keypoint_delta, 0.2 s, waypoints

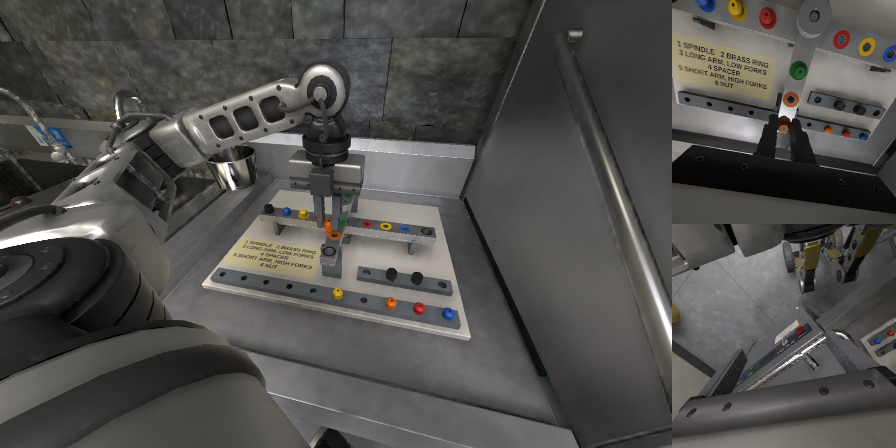R 324 117 -136, 0 100 0, -77 0 64, 110. L -14 249 326, 0 100 -1, 98 0 -21, 17. Base. Head 40 38. Camera 413, 0 62 79, 100 0 0

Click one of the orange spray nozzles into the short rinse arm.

R500500500 L510513517484499506518499498 B500500500 E499500
